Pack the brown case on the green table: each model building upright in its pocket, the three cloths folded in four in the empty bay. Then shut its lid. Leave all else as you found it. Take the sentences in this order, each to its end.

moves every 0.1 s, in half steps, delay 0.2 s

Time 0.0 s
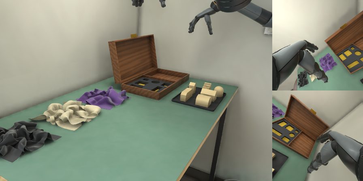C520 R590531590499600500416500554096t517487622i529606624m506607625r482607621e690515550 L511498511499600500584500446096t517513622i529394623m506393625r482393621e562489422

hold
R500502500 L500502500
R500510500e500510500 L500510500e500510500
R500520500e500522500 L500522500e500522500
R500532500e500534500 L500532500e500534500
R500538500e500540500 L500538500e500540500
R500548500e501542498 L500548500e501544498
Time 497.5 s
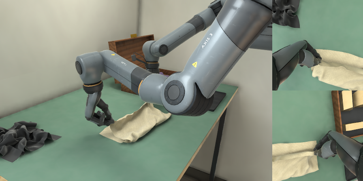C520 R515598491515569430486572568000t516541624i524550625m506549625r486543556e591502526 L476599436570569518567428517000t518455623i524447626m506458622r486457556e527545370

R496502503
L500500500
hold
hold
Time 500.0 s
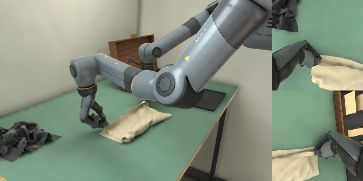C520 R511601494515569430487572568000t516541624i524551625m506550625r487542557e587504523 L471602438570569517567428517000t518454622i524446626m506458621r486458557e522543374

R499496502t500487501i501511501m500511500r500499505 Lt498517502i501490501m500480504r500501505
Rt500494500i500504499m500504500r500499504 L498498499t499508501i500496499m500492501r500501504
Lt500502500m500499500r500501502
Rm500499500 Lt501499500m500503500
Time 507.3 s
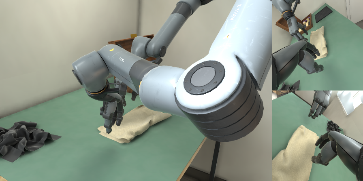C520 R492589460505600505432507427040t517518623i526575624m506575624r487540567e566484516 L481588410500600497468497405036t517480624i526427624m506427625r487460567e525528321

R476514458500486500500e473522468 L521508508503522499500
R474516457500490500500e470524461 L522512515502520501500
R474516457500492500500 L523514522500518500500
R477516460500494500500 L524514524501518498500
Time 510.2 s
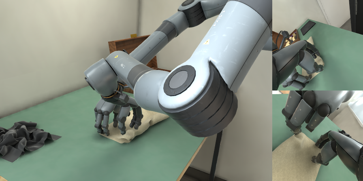C520 R478606435504600504449506414040t517518623i526575624m506575624r487540567e552505489 L494595419500600500436500423036t517480624i526427624m506427625r487460567e521532329

R500508500
hold
hold
hold
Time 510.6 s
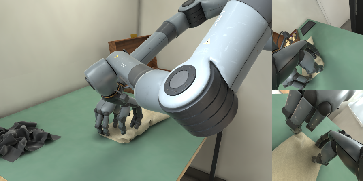C520 R478607435504600504449505414039t517518623i526574624m506574624r487540567e552506488 L494595419500600500436500423036t517480624i526427624m506427625r487460567e521532329

Ri500502501m500502501
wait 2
Rm500502501
hold
R502506501i500503501
Rm500503501
hold
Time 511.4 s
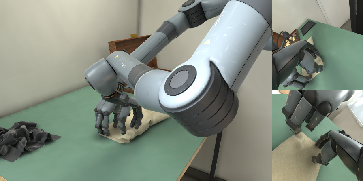C520 R478606435504600504449505414040t517518623i526574625m506574625r487540567e552506489 L494595419500600500436500423036t516480624i526427624m506427625r487460567e521532329

Ri500503500
R503506504
R504506506
R506506510
R507506512
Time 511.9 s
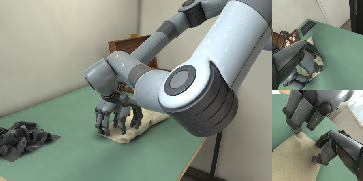C520 R479606435504600504449505414041t517518623i526576625m506576625r487540567e552506489 L494595419500600500436500423036t517480624i526427624m506427625r487460567e521532330

R509506513m500499500 L499500502
R510506516i500499500
R508508515i500498500m500496500
R508506511m500495500
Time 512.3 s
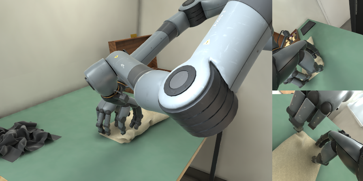C520 R480606437503600504449505414044t517518623i526577625m506579625r487540567e553505491 L494595419500600500436500423036t516480624i526427624m506427625r487460567e521532329

R507506508
Rm500495499
Ri500499499m500495499
hold
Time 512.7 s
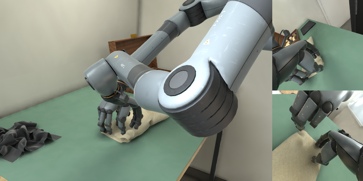C520 R480606438503600504449505414042t517518623i526576625m506577625r487540567e553505493 L494595419500600500436500423036t517480624i526427624m506427625r487460567e521532330

Rm500499500
Ri500497500m500501500
Ri500499500m500499500
Rt500505500i500498500m500498500r500500499
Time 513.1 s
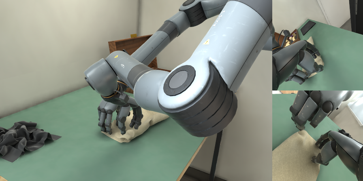C520 R481606438504600504449505414041t517518623i526577624m506573624r487540567e554505493 L494595419500600500436500423036t516480624i526427624m506427625r487460567e521532330

Rt500508500i500496500m500496500r500500497
hold
Rt500503500r500500497
Ri500495500m500498500r500500497
Rt500499500i500496500
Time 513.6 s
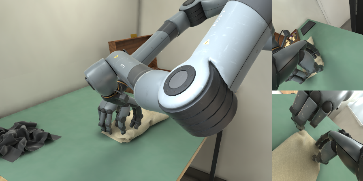C520 R481606438504600504449505414032t517524623i526576625m506570624r487540564e554505493 L494595419500600500436500423036t517480624i526427624m506427625r487460567e521532330

R502506505498500499500r500501499
R504508506497500501500t500499500r500501501
R504508506497500501500t500499500
R504508506496500500500r500500502
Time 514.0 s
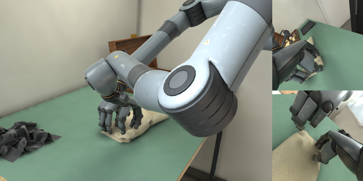C520 R481606438504600503449504414031t517524623i526575625m506569624r487540561e554506493 L494595419500600500436500423036t517480624i526427624m506427625r487460567e521532330

Rt500499500
R505508504500500500500r500500502
hold
hold
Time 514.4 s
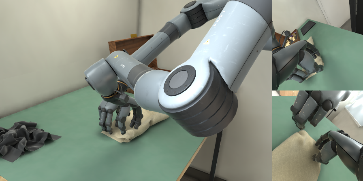C520 R481607439502600499448500414032t517524623i526575625m506569624r487541563e555507494 L494595419500600500436500423036t517480624i526427624m506427625r487460567e521532330

Rt500504500i500495500m500498500
Rt501513497i499490498m500494498r500500499
R504508506t502522494i499485497m500489496r500500497
R505506509t503525492i499483496m500488496
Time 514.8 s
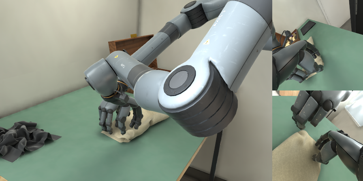C520 R481607438502600499448500414030t517525623i526575625m506568624r487541565e556507494 L494595419500600500436500423036t517480624i526427624m506427625r487460567e521532330

R505506509i499486497m500491497r500500497
R503504508i499490498m500494499r500500497
R506504507t501509497i499490498m500494499
R506506507t501510496i499489497m500493498r500501497
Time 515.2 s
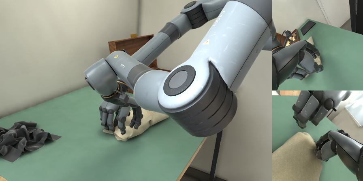C520 R481607439502600499448500414000t519545618i525562623m506557621r487541561e556507495 L494595419500600500436500423036t516480624i526427624m506427625r487460567e521532330

R504506506t501511496i499488497m500492498
R503508508t501512495m500491497r500501498
R505508509t501513495i499487496r500501498
Rt502514494i499486496m500490496
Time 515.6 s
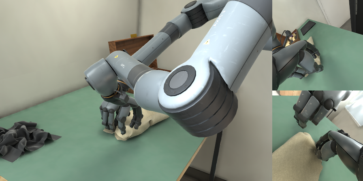C520 R482607440502600499448500414000t518545619i525562624m506555622r487542558e556507495 L494595419500600500436500423036t517480624i526427624m506427625r487460567e521532330

R504508506
Rt502515493i499485495
Rm500489495
R504508506t502516493i499485495
R504506506
hold
R503508504t502517492
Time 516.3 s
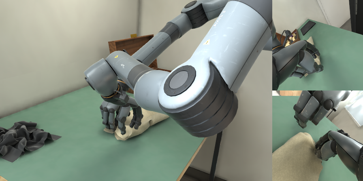C520 R482607440502600499448500414000t518545620i525561624m506554623r486543556e556507496 L494595419500600500436500423036t517480624i526427624m506427625r487460567e521532330

Ri499484494m500489494
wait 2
R501498503
R501494503
R500486500
R499480497
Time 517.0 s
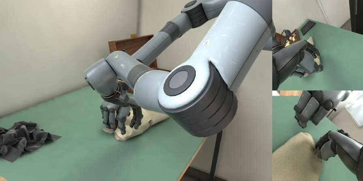C520 R482606441502600500448501414000t518544620i525561625m506554624r486543556e556507496 L494595420500600500436500423036t516480624i526427624m506427625r487460567e521532330

R499478497
R499478497
R499480497
R498486499
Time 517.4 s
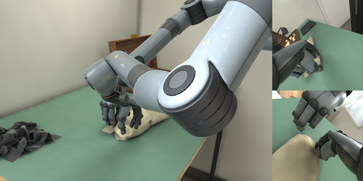C520 R482602440502600500448501414000t518544620i525561625m506554624r486543556e556504498 L494595420500600500436500423036t517480624i526427624m506427625r487460567e521532330

R498492499
hold
hold
hold
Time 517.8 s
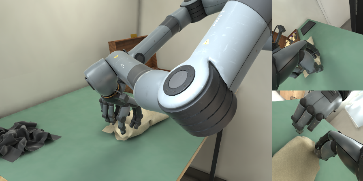C520 R481600440502600500448501414000t518544620i525561625m506554624r486543556e556502499 L493595420500600500436500423036t517480624i526427624m506427625r487460567e521532330

hold
R502502501497500501500
R503504504
R504508506496500503500
R504510506494500504500
R506510507493500506500
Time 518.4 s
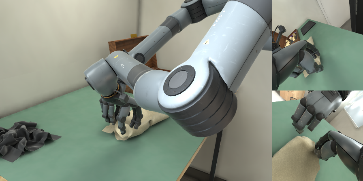C520 R482600440502600499448500414000t518544620i525561625m506554624r486543556e556502499 L493595419500600500436500423036t516480624i526427624m506427625r487460567e521532330

R505510509493500506500
R506510507493500506500
R506512507494500504500
R504510506494500504500
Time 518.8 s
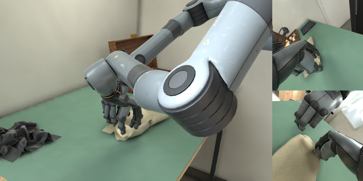C520 R482602442498600494448494415000t518544620i525560625m506554624r486543556e560506501 L493595419500600500436500423036t516480624i526427624m506427625r487460567e521532330

R506512507494500504500
R504508506494500504500
R503506504495500502500
hold
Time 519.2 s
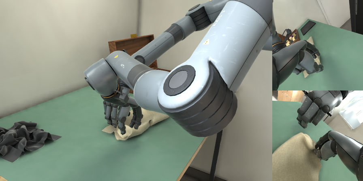C520 R483604443495599489449488415000t518544620i525560625m506554623r486543556e563511502 L493595419500600500436500423036t517480624i526427624m506427625r487460567e521532330

hold
R500500500
hold
Rt497493503i500501500m500506501
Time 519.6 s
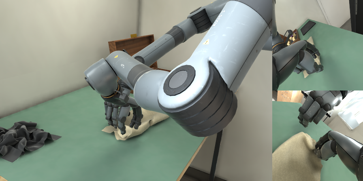C520 R483605443494599487449486415000t518545620i525561625m506554623r486543556e565512502 L493595419500600500436500423036t516480624i526427624m506427625r487460567e521532330

Rt497490504i501506500m500506500
Rt497491503i501509501m500506500
Ri501510501m500507500
Ri501511501m500508501
Ri501510501m500508501
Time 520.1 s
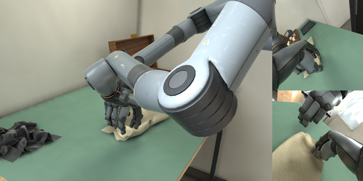C520 R483605443494599486449486415008t516538623i525565625m506559624r486543556e564513502 L494595420500600500436500423036t516480624i526427624m506427625r487460567e521532330

Ri501510500m500509501
Ri501509500m500509501
Ri501509499m500509501
Ri501509499m500509500
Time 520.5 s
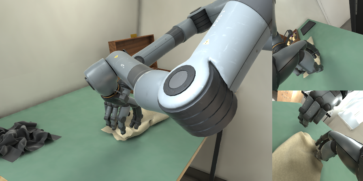C520 R483605443494599487449486415021t516536623i526578626m506569625r486543556e564512502 L493595419500600500436500423036t516480624i526427624m506427625r487460567e521532330

Rt499499500i501507499m500509500
Rm500509499
Rm500509500
Ri500501500m500508500
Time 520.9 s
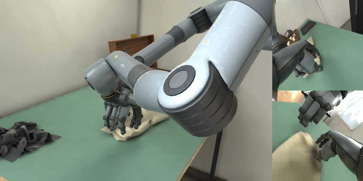C520 R483605443494599487449486415033t515536623i527589625m506581625r486543556e564512502 L494595419500600500436500423036t517480624i526427624m506427625r487460567e521532330

R497500501503506499500m500505500
R496500503504512497500e486474502
R495498502504518497500
R493498501506520496500
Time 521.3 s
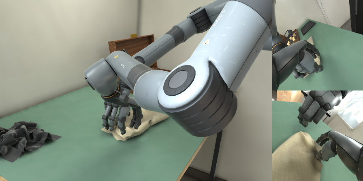C520 R483605443495599487447487416039t515536623i528591625m506591625r486543556e564512502 L494595420500600500436500423036t516480624i526427624m506427625r487460567e521532330

R494500499509516495500
R494500499511512492500
R496502498511508490500
R496502500511506492500e479480479
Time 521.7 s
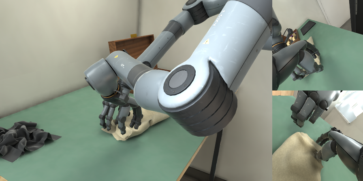C520 R482605444497600493437492423040t515535623i528591625m506591625r486543556e558502501 L494595420500600500436500423036t516480624i526427624m506427625r487460567e521532330

R498502499507504494500
R500500500
hold
hold
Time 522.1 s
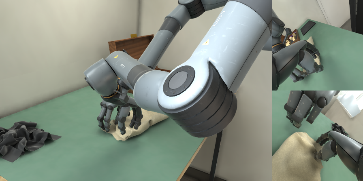C520 R482606444503600500433502426040t515535623i528591625m506591625r486543556e552497496 L493595419500600500436500423036t516480624i526427624m506427625r487460567e521532330

hold
hold
R500502500
R500506500
R502508501
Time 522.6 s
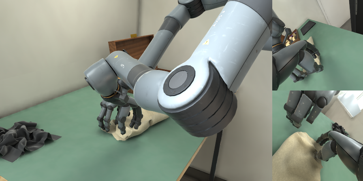C520 R482606444503600500433502426040t515535623i528591625m506591625r486543556e552497496 L493595419500600500436500423036t517480624i526427624m506427625r487460567e521532330

R502508501
R502508501
hold
hold
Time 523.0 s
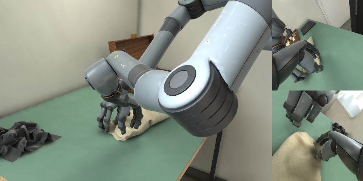C520 R482607444503600500433502426039t515535623i528591625m506591624r486543556e553498496 L494595419500600500436500423036t517480624i526427624m506427625r487460567e521532330

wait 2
R504506502500498500500
R503504504496496503500
R505504503493496506500
R505502503490494506500
R505502503493496506500
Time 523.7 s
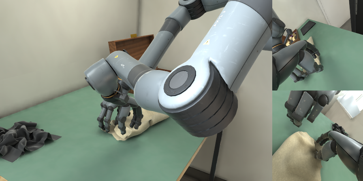C520 R482607444501600499434500425039t515536623i528591625m506591625r486543556e554499497 L494595419500600500436500423036t516480624i526427624m506427625r487460567e521532330

hold
R498500499501500498500
hold
hold
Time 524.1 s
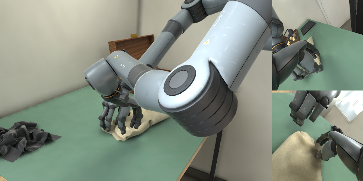C520 R482607444497600494436494424038t515537622i528591625m506591625r486543556e557502500 L494595420500600500436500423036t516480624i526427624m506427625r487460567e521532330

hold
hold
hold
hold
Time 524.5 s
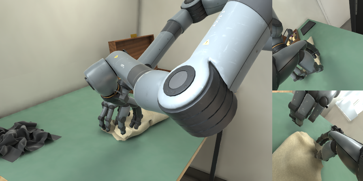C520 R482606444498600495435495424039t515536623i528591625m506591625r486543556e556502500 L494595419500600500436500423036t517480624i526427624m506427625r487460567e521532330

hold
R498502495
R495502491
R493502486
R492502483
R491502482
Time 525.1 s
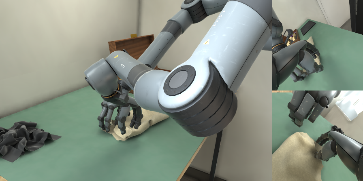C520 R481607443498600495435495424040t514535623i528591625m506591625r486543556e556502499 L494595420500600500436500423036t516480624i526427624m506427625r487460567e521532330

R492500483
R493502486
R494502490
hold
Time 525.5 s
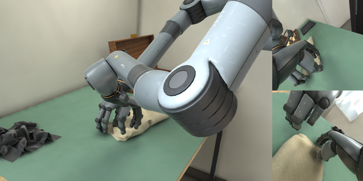C520 R480607440499600495435495424040t514534623i528591625m506591625r486543556e555503496 L494595420500600500436500423036t516480624i526427624m506427625r487460567e521532330

hold
hold
hold
R500494500
R501488498
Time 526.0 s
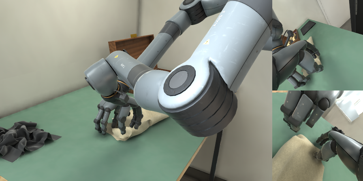C520 R479607439499600495435495424041t514534623i528591625m506591625r486543556e554503495 L494595420500600500436500423036t516480624i526427624m506427625r487460567e521532330

R501480498
R500474500
R503478508503500499500
R508490517504500497500
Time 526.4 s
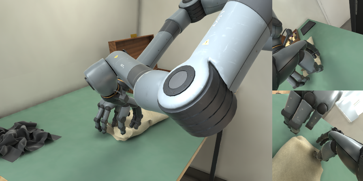C520 R479604438499600495435495424040t514535623i528591625m506591625r486543556e554500496 L493595420500600500436500423036t516480624i526427624m506427625r487460567e521532330

R512496521504500495500
R512500521507500494500
R508510515506500496500
R506520510504500497500
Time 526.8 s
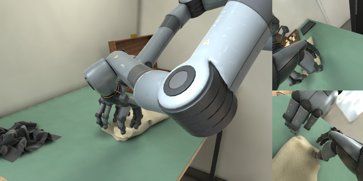C520 R481602441500600497435498424040t514535623i528591625m506591625r486543556e553496498 L493595419500600500436500423036t516480624i526427624m506427625r487460567e521532330

R505520504
R500514500
R500508500
hold
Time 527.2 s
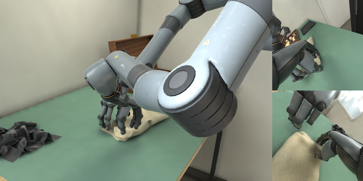C520 R482605444502600500435502424040t514535623i528591625m506591625r486543556e554498498 L493595419500600500436500423036t516480624i526427624m506427625r487460567e521532330

R500500500
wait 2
R501500503
R503502504
R504504506
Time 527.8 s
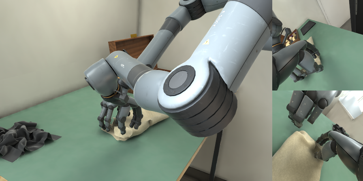C520 R482606444502600500435502424040t514535623i528591625m506591625r486543556e554499498 L493595419500600500436500423036t516480624i526427624m506427625r487460567e521532330

R504504506
hold
hold
hold
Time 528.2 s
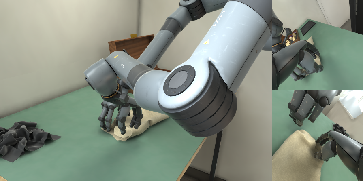C520 R483606445502600500435502424040t514535623i528591625m506591625r486543556e554499498 L494595419500600500436500423036t517480624i526427624m506427625r487460567e521532330

hold
R500502500
R500504500
R500506500
R502508501
R502508501500500500500
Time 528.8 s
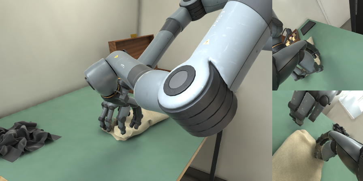C520 R482607445502600500435502424040t514535623i528591625m506591625r486543556e555499498 L494595419500600500436500423036t516480624i526427624m506427625r487460567e521532330

hold
hold
hold
R502508501
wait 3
Ri499488500m500491500
Ri499491501m500494502
Ri499495501
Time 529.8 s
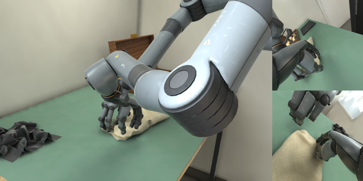C520 R482607445501600500435501424040t514535623i528591625m506591624r486543556e555500498 L494595419500600500436500423036t516480624i526427624m506427625r487460567e521532330

Ri499495501m500494502
Ri499495501m500494502
Ri499495501m500494502
Ri499495501m500494502
